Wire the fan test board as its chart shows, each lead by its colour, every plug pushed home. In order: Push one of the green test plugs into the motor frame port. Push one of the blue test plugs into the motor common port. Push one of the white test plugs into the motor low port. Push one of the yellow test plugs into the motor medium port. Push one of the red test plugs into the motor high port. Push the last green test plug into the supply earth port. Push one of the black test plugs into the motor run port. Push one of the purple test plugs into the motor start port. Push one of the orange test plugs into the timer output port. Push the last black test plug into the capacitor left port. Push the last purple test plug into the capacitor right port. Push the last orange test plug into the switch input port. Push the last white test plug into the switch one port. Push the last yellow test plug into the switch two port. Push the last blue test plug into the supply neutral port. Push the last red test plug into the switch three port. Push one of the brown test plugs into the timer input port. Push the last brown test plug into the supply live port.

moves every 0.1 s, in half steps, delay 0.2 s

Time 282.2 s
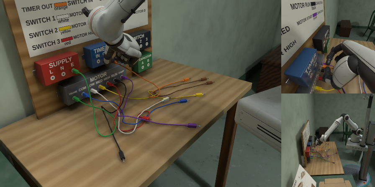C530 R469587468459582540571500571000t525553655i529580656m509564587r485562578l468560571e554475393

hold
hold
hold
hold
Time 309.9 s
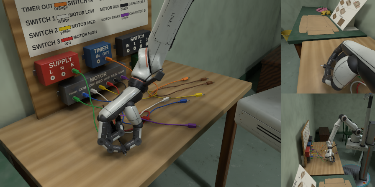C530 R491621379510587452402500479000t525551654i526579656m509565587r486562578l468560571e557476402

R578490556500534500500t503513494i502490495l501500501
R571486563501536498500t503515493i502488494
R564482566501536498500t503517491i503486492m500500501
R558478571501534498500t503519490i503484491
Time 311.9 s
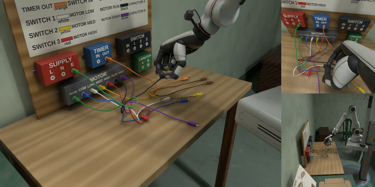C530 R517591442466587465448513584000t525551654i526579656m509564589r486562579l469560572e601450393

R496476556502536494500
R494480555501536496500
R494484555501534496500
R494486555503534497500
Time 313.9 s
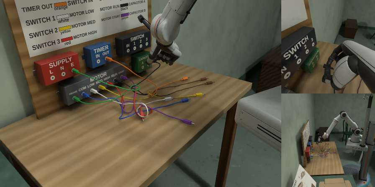C530 R509603503457582536567502574000t526552654i527579656m509564589r486562579l469560572e569471413

R486546516
R488538511t504519489i502485493
R494530506t504521488i502484492
R496518505
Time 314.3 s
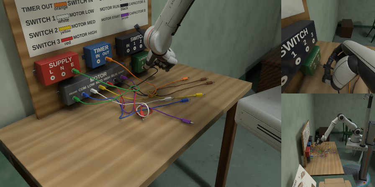C530 R506613508458581540570501572000t526552654i528579656m509564589r486562579l469560572e562480418

R499510502t503520488i501485492
R500502500t503516491i501489495m500501499r499500499
Rt502511494i501493498m500501498r499501498l500500499
Rt502510495i501495499r500500499
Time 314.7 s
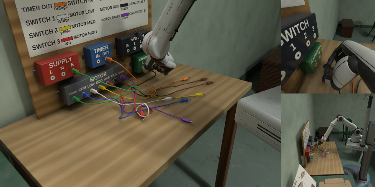C530 R505615509458581540570501572000t526551654i526579656m509564589r486562579l469560572e561483419

Rm500499500l501500500
Ri501494497
hold
hold
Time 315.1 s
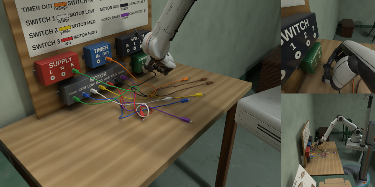C530 R505615508458581540570501572000t527551654i526580657m509564588r486562578l469560571e561483419

hold
hold
hold
hold
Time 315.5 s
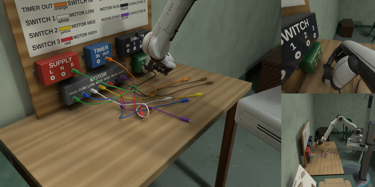C530 R505615508458581540570501572000t527551654i526580656m509564588r486562578l469560571e561483419

hold
hold
R499496502494498494500
R496494505487496487500
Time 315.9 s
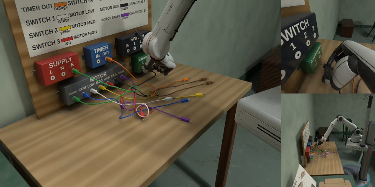C530 R505615508458581540570501572000t527551654i526580656m509564588r486562578l469560571e561483419

R494492506486494485500t501511494i501492497m500500501r499500501l500500501
R494492506486494485500t501510494i501493497
R494494506491496490500t501512493i501491496
R493496508t501511494i501492497
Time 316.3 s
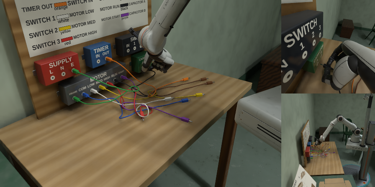C530 R504615509466589531567500574000t526551654i526580656m509564589r485561579l468560572e561483420

R493498508t501513493i502490496
R494498506t501510495i501493498r500500499
R499500504
R503500503
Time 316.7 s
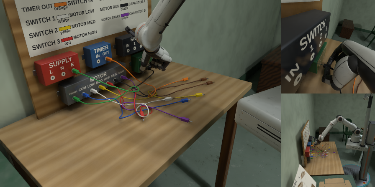C530 R502615511467590529567500575000t526551654i526580657m509564589r485561579l468560572e561484421

R504500501i501493497
R504502501
R502502501
R501500503
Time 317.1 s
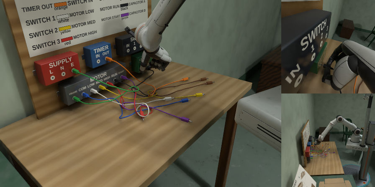C530 R502615512467590530566500575000t526551654i526580657m509564589r485561579l468560572e560485421

R497496501t501511494i501492497
R497494501t502513493i502490496
R497494501t502515492i502488494
Rt503517491i503486493
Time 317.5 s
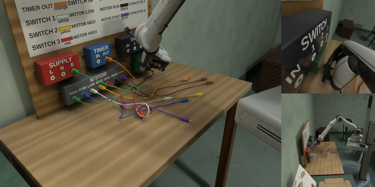C530 R502615512467590530567500575000t525552654i526579657m509564589r485561579l468560572e560485421

Rt503519489i503485492
Rt503521488i503483491
hold
hold
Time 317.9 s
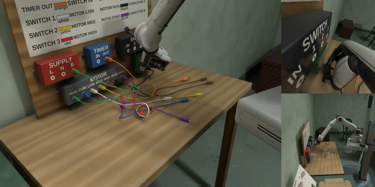C530 R502615512467590530567500575000t525552654i527579656m509564589r485561579l468560572e560485421

hold
hold
hold
hold
